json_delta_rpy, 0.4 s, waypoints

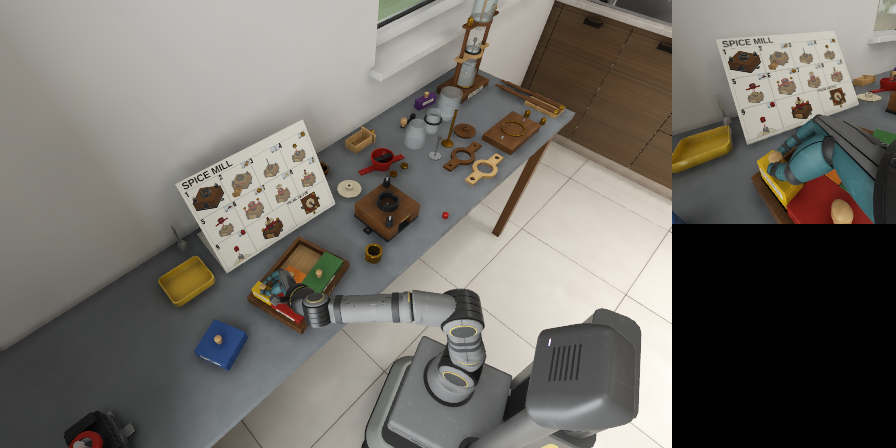R 594 98 937, 73 31 -61, 40 -92 1, 5, tips 13 27 105, 13 53 106, 6 37 55. Base. Camera 183 461 1856, 29 -54 -79, -89 -46 -1

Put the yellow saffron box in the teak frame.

{"arm": {"position": {"x": -0.6, "y": -0.5, "z": -4.7}, "rotation": {"roll": 0.0, "pitch": 0.1, "yaw": 0.1}, "grip": 0.00, "thumb": {"thumb_x": 0.1, "thumb_y": 8.1, "thumb_z": -2.0}, "index": {"index_x": 1.2, "index_y": -7.9, "index_z": -2.1}, "middle": {"middle_x": -0.1, "middle_y": 0.0, "middle_z": -0.1}}}
